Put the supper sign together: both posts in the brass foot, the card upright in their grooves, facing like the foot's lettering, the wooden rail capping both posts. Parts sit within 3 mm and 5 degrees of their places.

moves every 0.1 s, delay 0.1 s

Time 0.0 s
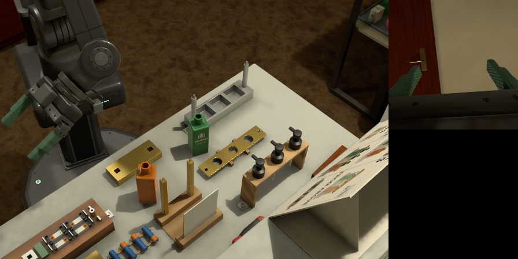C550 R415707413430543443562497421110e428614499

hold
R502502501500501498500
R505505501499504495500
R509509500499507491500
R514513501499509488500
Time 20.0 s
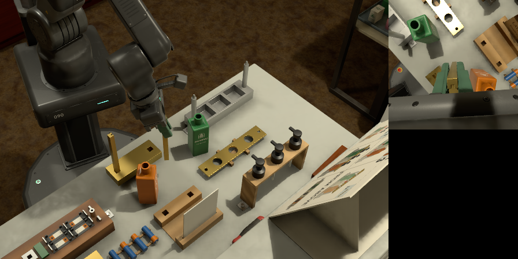C550 R487743450531595506520500402012e438615499

R485499520501480500500
R485499519500480500500
R485500519500480500500
R486502520500480500500
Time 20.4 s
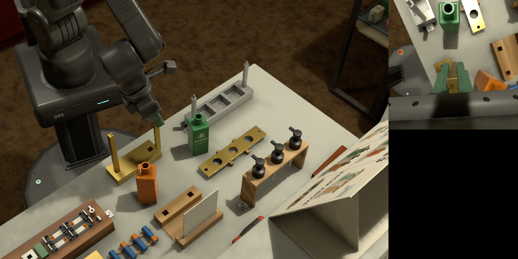C550 R481743459528595515547500412012e435614501

R487504518500482500500
R491512512500488501500
R495518505
R498514502501499500500
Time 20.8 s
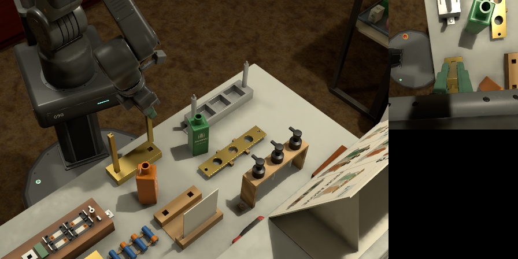C550 R476747465524595520565500424012e437615499

hold
hold
hold
hold
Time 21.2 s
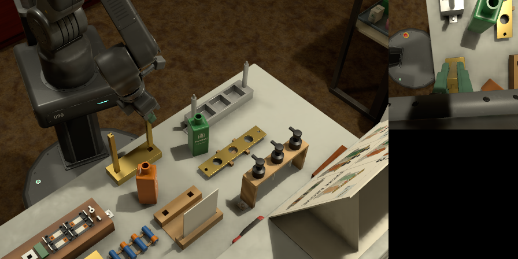C550 R476749465524595521565500424012e438616498

hold
R500499500
hold
R500500500
R500500500
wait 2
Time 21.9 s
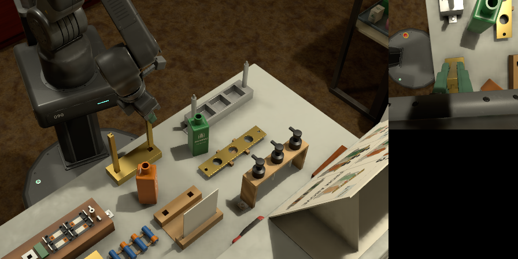C550 R476749465524595521565500424012e438616498

R499505500499500500500
R498511499
R499511499
R499508500
R499508501
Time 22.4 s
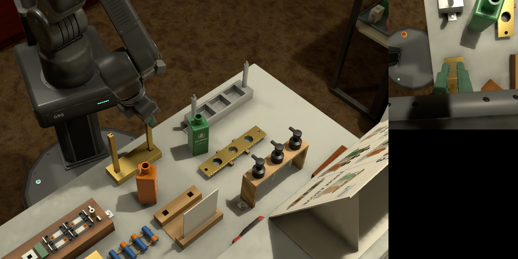C550 R476753464524595520565500424012e441617495

R500509501
R500508500500500500500
R500507500
hold
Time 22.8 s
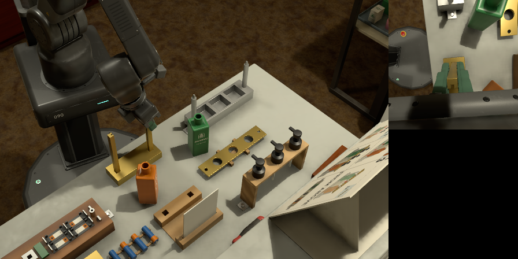C550 R476757464523595520566500424012e443619493

hold
R500502501500500500522
hold
hold
hold
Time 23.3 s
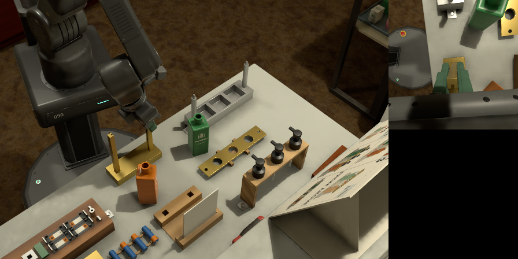C550 R476757464523595520566500424015e443619493

hold
hold
hold
R499499500
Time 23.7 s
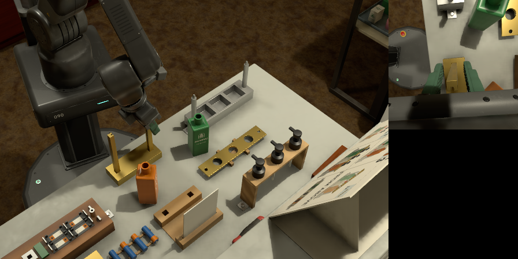C550 R476757465523595520566500424034e444619492

hold
hold
hold
R497490499
R494479496
